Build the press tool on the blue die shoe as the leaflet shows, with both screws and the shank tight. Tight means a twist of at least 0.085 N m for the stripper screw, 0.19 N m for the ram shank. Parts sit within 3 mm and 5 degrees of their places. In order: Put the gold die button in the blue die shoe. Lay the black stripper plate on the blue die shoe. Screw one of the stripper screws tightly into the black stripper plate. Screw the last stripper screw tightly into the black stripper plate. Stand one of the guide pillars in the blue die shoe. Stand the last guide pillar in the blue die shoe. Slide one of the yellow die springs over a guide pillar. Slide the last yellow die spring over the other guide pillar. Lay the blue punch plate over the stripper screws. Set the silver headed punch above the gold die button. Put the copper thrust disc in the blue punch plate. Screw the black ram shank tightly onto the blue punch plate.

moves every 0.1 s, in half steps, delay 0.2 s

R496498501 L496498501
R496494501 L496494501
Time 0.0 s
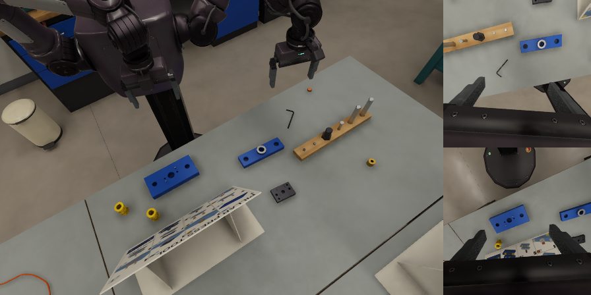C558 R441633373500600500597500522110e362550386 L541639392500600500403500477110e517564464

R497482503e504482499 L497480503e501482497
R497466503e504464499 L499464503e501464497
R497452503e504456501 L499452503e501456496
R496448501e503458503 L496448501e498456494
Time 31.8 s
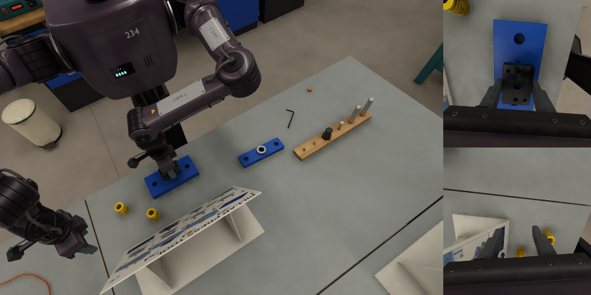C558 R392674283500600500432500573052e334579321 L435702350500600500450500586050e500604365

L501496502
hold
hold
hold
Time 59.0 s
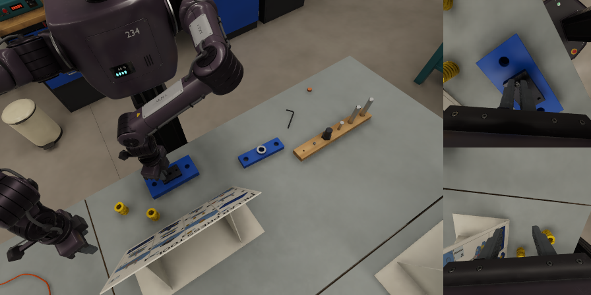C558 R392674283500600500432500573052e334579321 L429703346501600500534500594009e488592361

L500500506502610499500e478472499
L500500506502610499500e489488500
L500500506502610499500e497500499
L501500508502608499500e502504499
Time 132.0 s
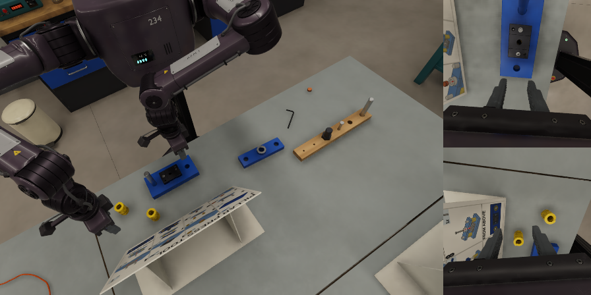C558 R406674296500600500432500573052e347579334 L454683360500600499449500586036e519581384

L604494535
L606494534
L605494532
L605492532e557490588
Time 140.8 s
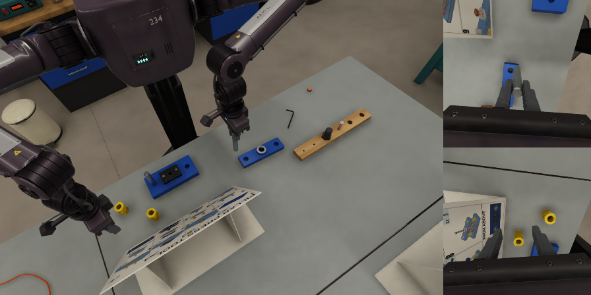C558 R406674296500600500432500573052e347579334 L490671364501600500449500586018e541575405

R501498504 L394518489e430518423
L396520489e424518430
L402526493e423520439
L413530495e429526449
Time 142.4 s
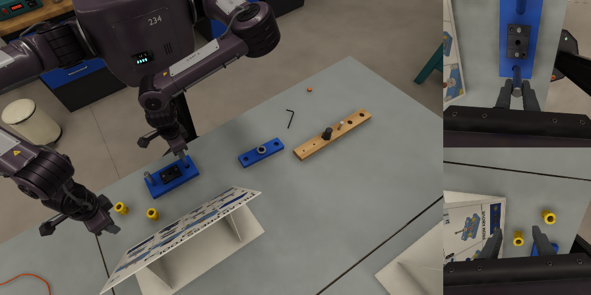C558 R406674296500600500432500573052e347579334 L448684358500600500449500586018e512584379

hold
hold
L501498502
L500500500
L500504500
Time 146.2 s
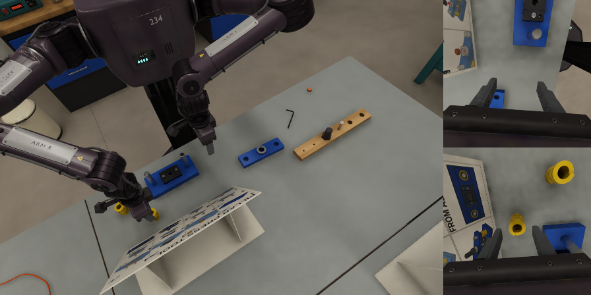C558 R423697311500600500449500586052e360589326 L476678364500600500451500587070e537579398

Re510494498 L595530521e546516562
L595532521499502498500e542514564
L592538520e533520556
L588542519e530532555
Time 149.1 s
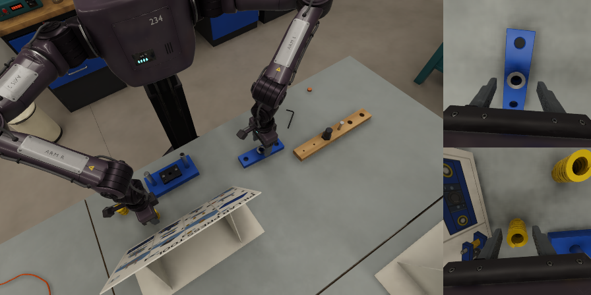C558 R424707312500600500449500586052e364595325 L520701372500600500453500588070e555594426

R499500503500500500460
R501498502500500500490
R501498502500500500490
R499498503500500500490
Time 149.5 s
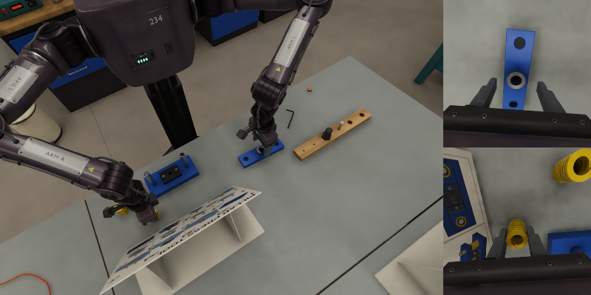C558 R423708311500600500449500586033e363596325 L520701372500600500453500588070e555594426

hold
R498498501
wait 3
R503478509
R509454520
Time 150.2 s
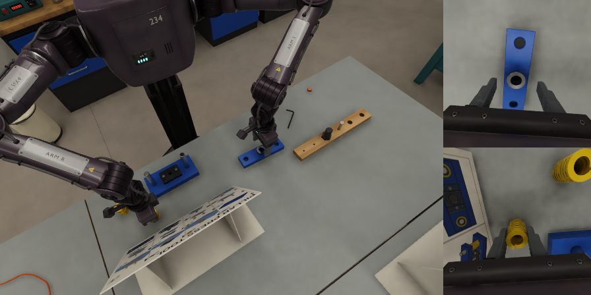C558 R423708311500600500449500586033e363596325 L520701372500600500453500588070e555594426

R520436537
R527428556
R534426566
R540430575
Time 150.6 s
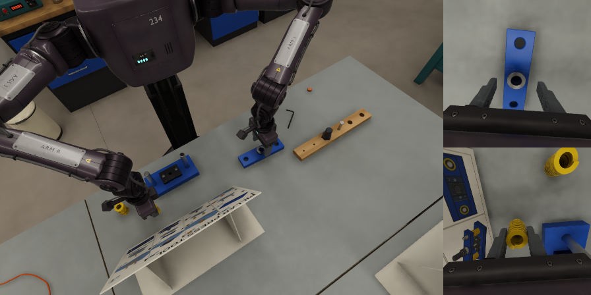C558 R427697317500600500449500586033e362591325 L520701372500600500453500588070e555594426

R544436580500500500500e537470495
R544440582e550464497
R545446584e559452500
R544452588e569458503
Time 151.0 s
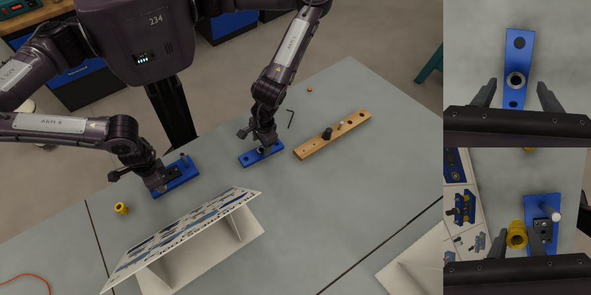C558 R436682334500600500449500586033e370584325 L520701373500600500453500588070e555594426

R544466588e572462506
R541484579e576466511
R529506556e557490505
R515522531e536510500
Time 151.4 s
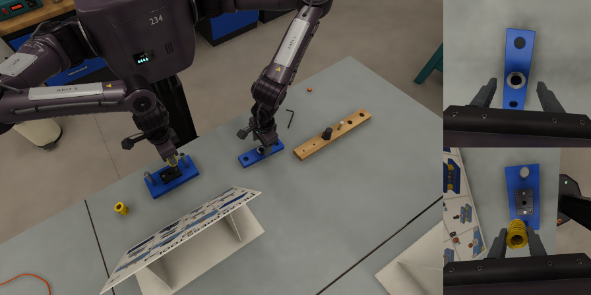C558 R446674352500600499449500586033e386575326 L520701373500600500453500588070e555594426

R504518511
hold
hold
R497498503
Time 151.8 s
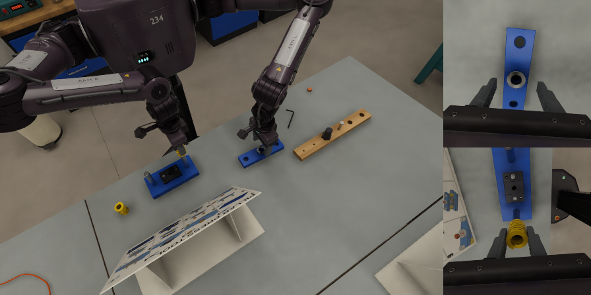C558 R450677358500600500449500586033e391576326 L520701372500600500453500588070e555594426

R497500503
R497506499
R497512497 L498498501
R496516499
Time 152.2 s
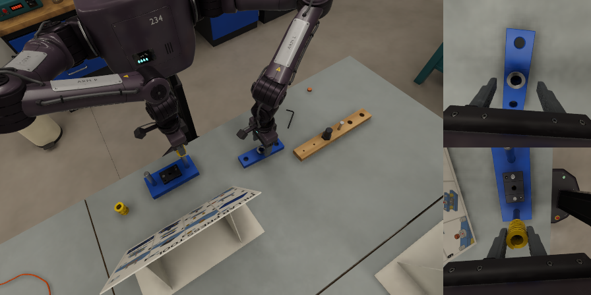C558 R449677358500600500449500586033e391577326 L520701373500600500453500588070e555594426

R496522501
R498536501499502498500
R498550501
R498558501
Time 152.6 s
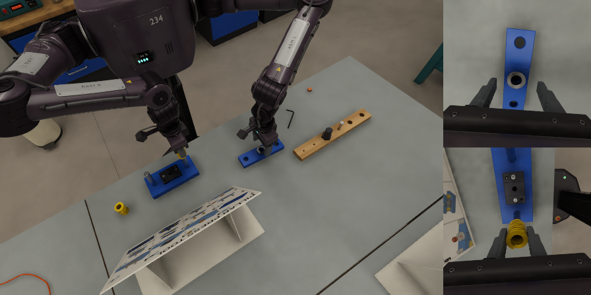C558 R449682358500600500449500586033e392581325 L520701373500600500453500588070e555594426

R496562501e518534498
R496554501
R499540503
R499524503
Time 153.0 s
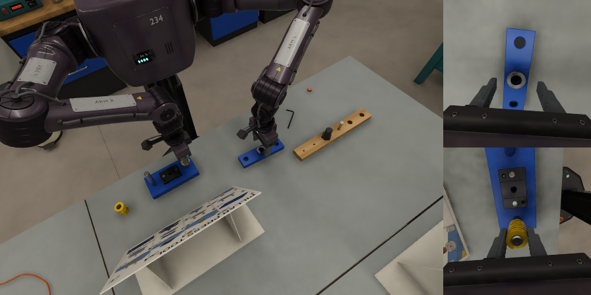C558 R449696358500600500450500586033e396588325 L520701372500600500453500588070e555594426

R496512501
R498504501
R498502501500500500512
hold
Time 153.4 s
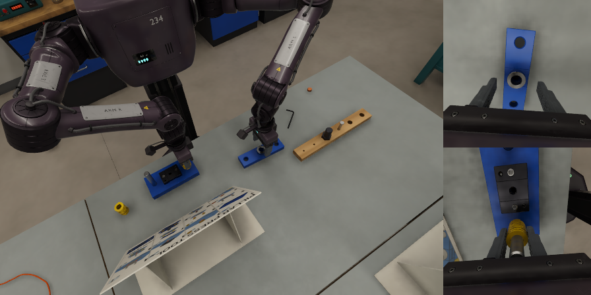C558 R449701358500600500450500586033e397591325 L520701373500600500453500588070e555594426

R496500501
hold
hold
hold
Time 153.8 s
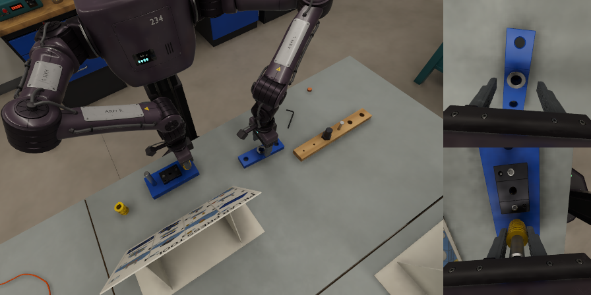C558 R449701358500600500450500586044e397591325 L520701373500600500453500588070e555594426

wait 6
R496476501
R496450501
R496434501
R496424501500500500508e481452505
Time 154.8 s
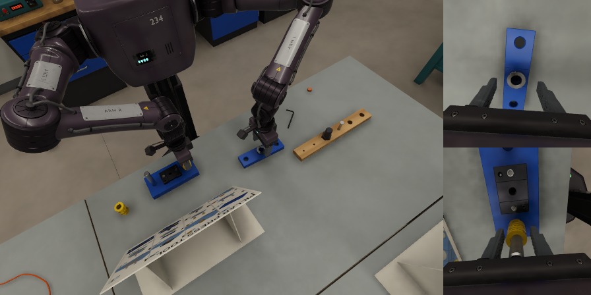C558 R449698358500600500450500586045e395588325 L520701373500600500453500588070e555594426

R496422499e477450506
R487428494e469456507
R463446475e439468503
R438464457e411480502
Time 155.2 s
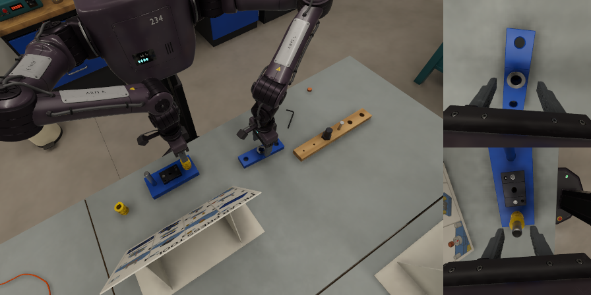C558 R448681357501600500450501586045e389578326 L520701373500600500453500588070e555594426

R416484443e394492506
R408498440
R408508440
R412514438
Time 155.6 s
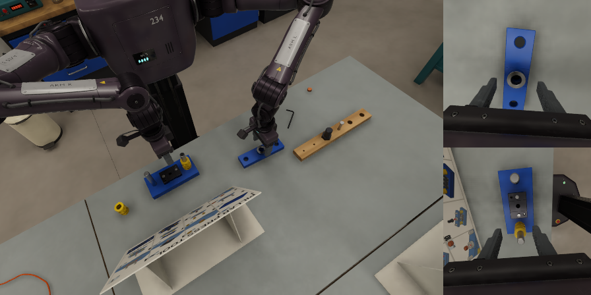C558 R434675347501600500450500586053e366576328 L520701372500600500453500588070e555594426

R412522438
R413528440e417524534
R415534441
R420540444e439542531
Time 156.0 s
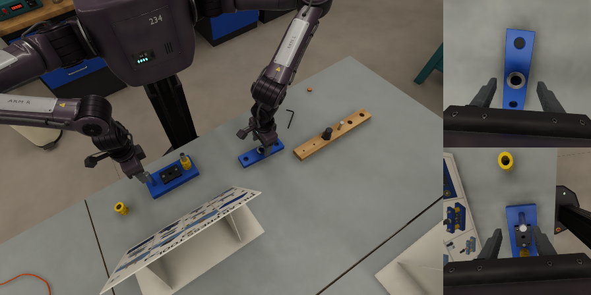C558 R415679333501600500450500586053e344581335 L520701373500600500453500588070e555594426

R429550451e450552526
R439558460e467546520
R461552474e489532506
R481540490e499524498
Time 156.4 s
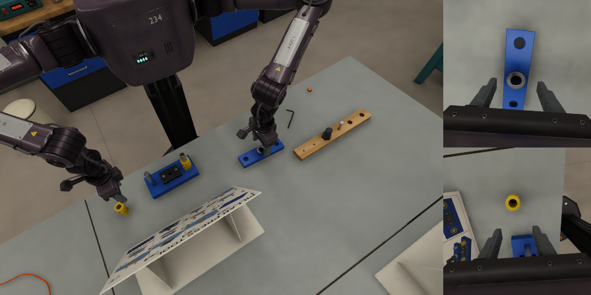C558 R398689321501600500450500586053e332591341 L520701373500600500453500588070e555595426

R495522498498498501500e506514494
Re505506496
hold
hold
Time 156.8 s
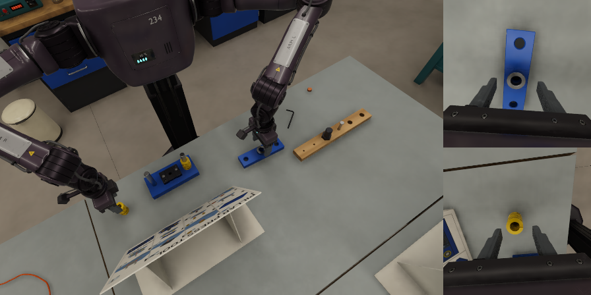C558 R394697318500600500449500586053e332595341 L520701372500600500453500588070e555594426

hold
hold
R501498504
R503498503
hold
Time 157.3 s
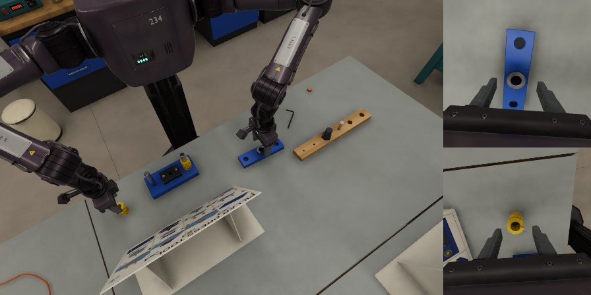C558 R394697318500600500449500586053e332595341 L520701372500600500453500588070e555594426

hold
hold
R497512499
R495524493
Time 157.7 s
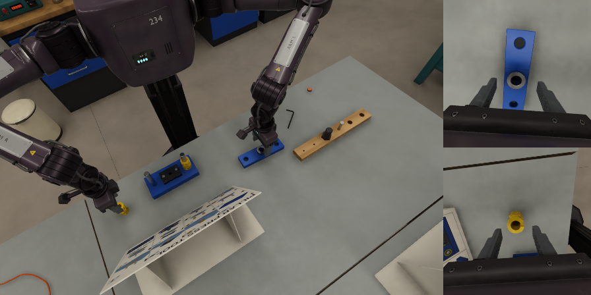C558 R394697318500600500449500586053e332595341 L520701372500600500453500588070e555594426

R496532495
R498534501e507520491
R499532503e506520494
R499526503500500500460
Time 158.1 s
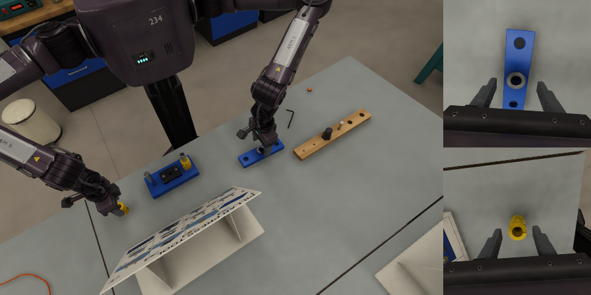C558 R394703317500600500449500586053e333597340 L520701372500600500453500588070e555594426

R501514502500500500460
R501506502500500500460
hold
R499498503
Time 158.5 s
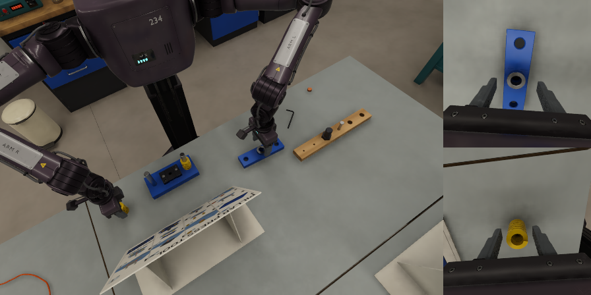C558 R394707317500600500449500586053e334599339 L520701372500600500453500588070e555594426

R499498503500500500460
R499498503500500500468
hold
hold
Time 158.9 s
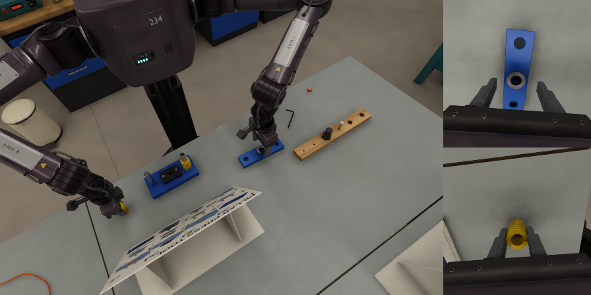C558 R394707317500600500449500586032e334599339 L520701372500600500453500588070e555594426

R501498502
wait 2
R501476504
R507450508
R518426519
R530412532
R542410540
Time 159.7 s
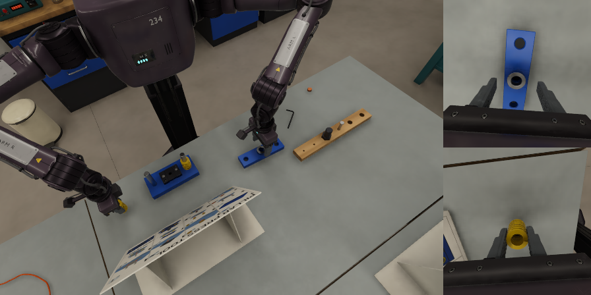C558 R396698319500600500449500586032e332597341 L519701372500600500453500588070e555594426

R553414547
R559422553e545458471
R564432560e554438468
R564454560e567438467
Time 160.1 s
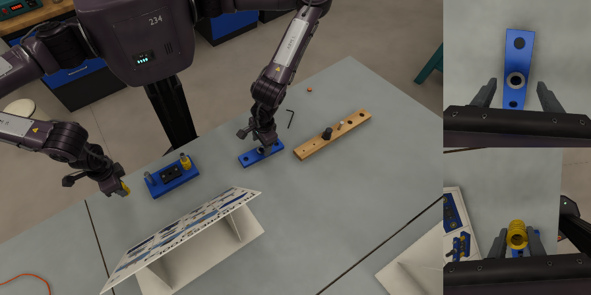C558 R407679329500600500449500586032e337590338 L520701372500600500453500588070e555594426

R561478557500500500500e575444471
R542504540e556468478
R520522520e537498485
R505520509
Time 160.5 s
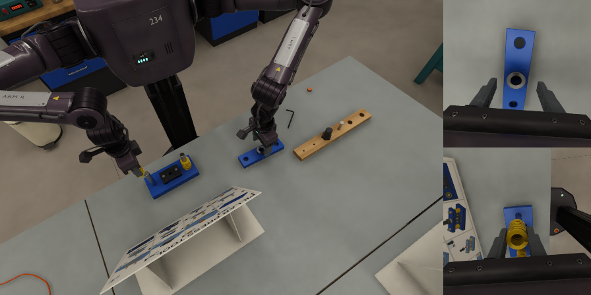C558 R419674340500600499449500586032e351579332 L520701373500600500453500588070e555594426

hold
hold
hold
R498506501
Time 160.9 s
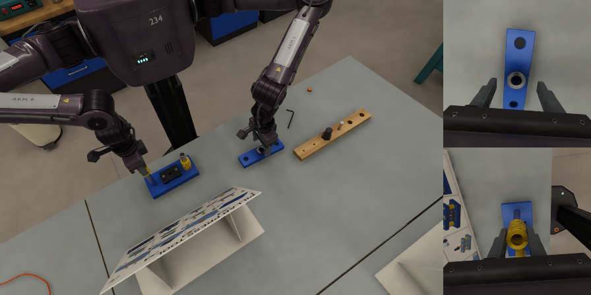C558 R420677340500600500449500586032e353580331 L520701372500600500453500588070e555594426

R500514500
R500518500
R498522501
R499536503
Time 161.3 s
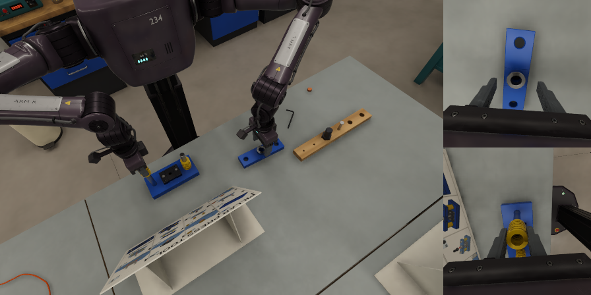C558 R420680340500600500449500586032e353582330 L520701373500600500453500588070e555594426

R499550503
R498558501
R498560501
R499552503
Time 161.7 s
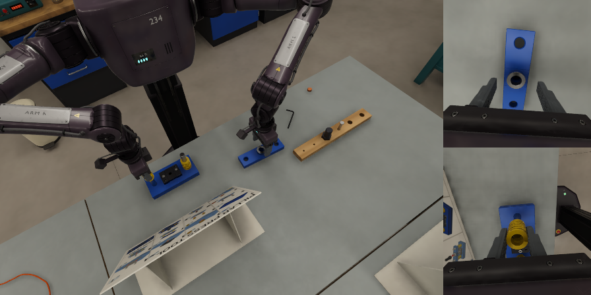C558 R420690340500600500449500586032e356587328 L520701373500600500453500588070e555594426

R499542503e511534494
R499524503e501526497
R499510503
R499504503
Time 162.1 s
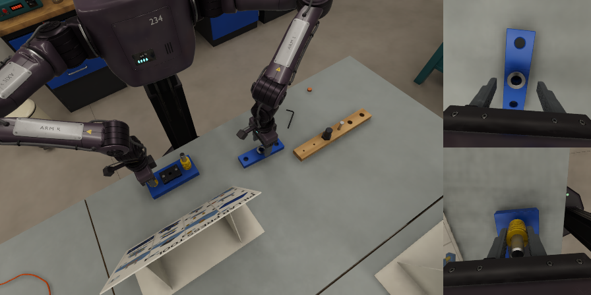C558 R420700340500600500449500586032e358594327 L520701372500600500453500588070e555594426

R499504503500500500513
hold
hold
hold
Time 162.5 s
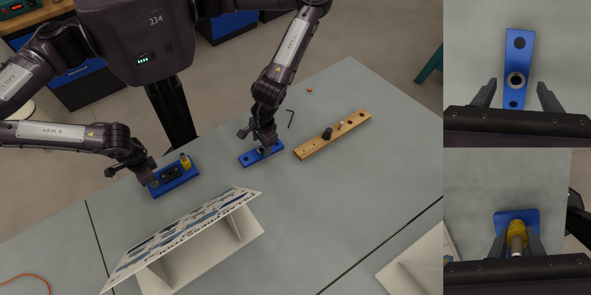C558 R420701340500600500449500586032e358594326 L520701372500600500453500588070e555594426

hold
hold
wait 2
R498478501 L500512500500502500500
R498454501 L500526500
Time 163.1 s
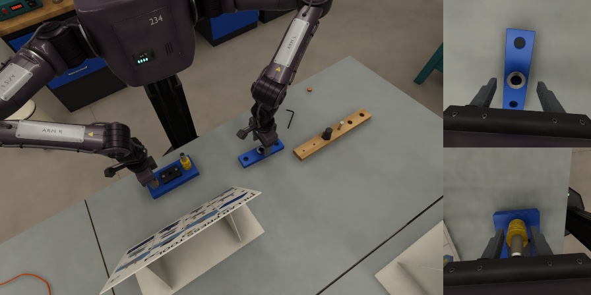C558 R420701340500600500449500586045e358594326 L520701373500600500453500588070e555594426

R499436503 L501534502
R499426503500500500515 L499536503
R499426503 L499532503
R493434498 L499526503499502498460
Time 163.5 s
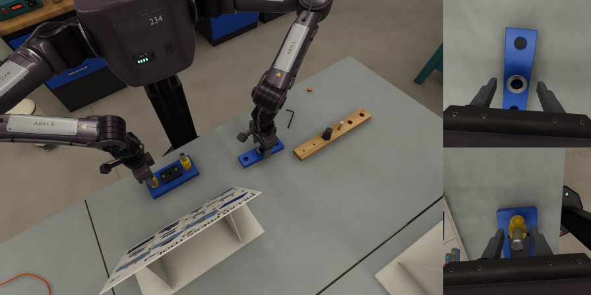C558 R420690340500600500449500586045e354589328 L520707372500600500454500589070e554598424

R472454487e469478520 L498516501499502498460
R447476472 L498506501500500500460
R426496459
R412510451 L497498503498500501460
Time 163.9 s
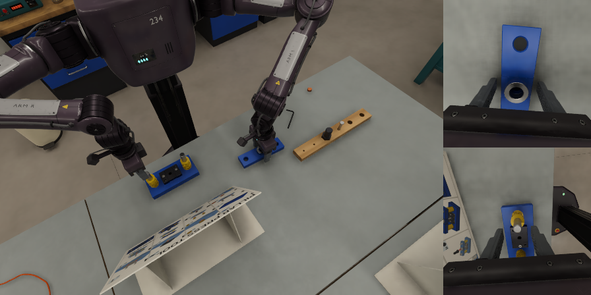C558 R416678338500600500449500586060e345585333 L520712372500600500455500589066e553600422

R407518448 L497498503498500501490
R410520450 L497498503500500500490
R415522454 L499498503500500500490
R424522459
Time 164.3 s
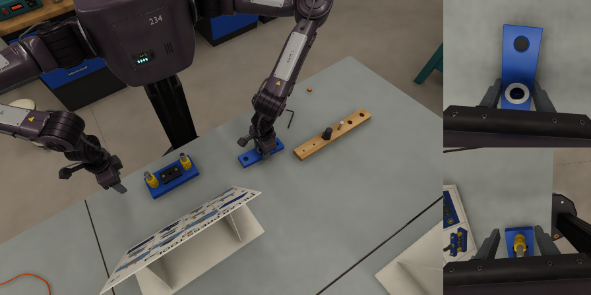C558 R397681327500600500449500586060e327592346 L520712372500600500454500589050e554600423

R440516469
R460512478
R481506490
hold
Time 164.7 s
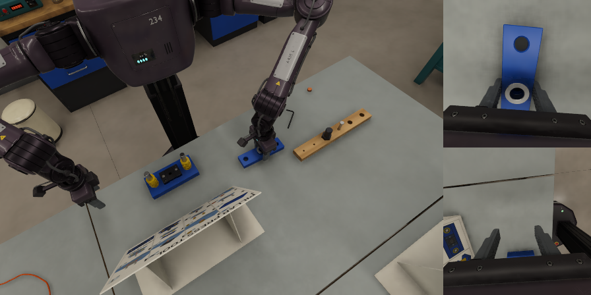C558 R382685318500600500449500586060e321596353 L520712372500600500454500589050e554600423

R499498503
hold
L496494501
L494476500
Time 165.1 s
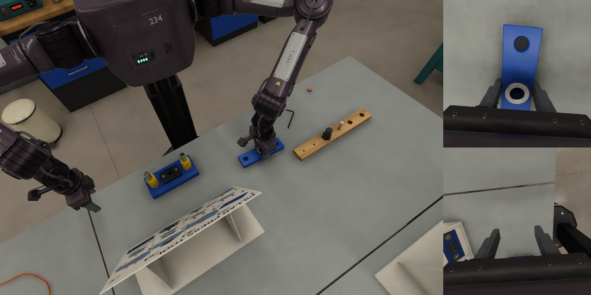C558 R381686317500600500449500586060e320596354 L520712372500600500454500589050e554600423

L487450498
Re504500494 L467424491e497466491
L443406484498498501500e489458476
Re506494494 L425408480
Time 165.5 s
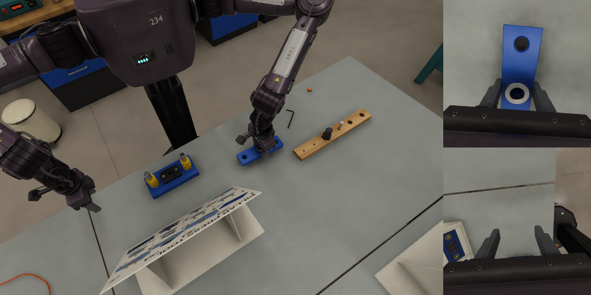C558 R381686317500600500449500586060e320596354 L517705372500600500454500589050e554596423

L415418477499498498500
L408432476
L403440473
L401446474e446464426
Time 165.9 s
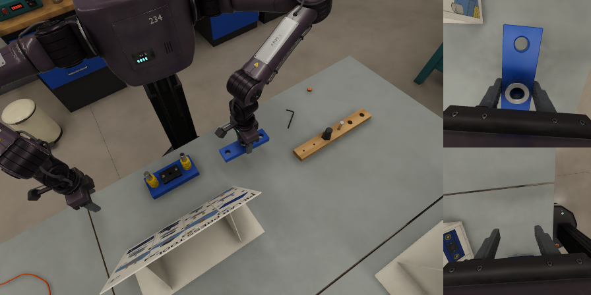C558 R381686317500600500449500586060e320596354 L499688367501600500453500588050e548589412

L400450476498498501500e435462426
L398454475e428456430
L398458475501498502500e419458434
L399464475e419474440
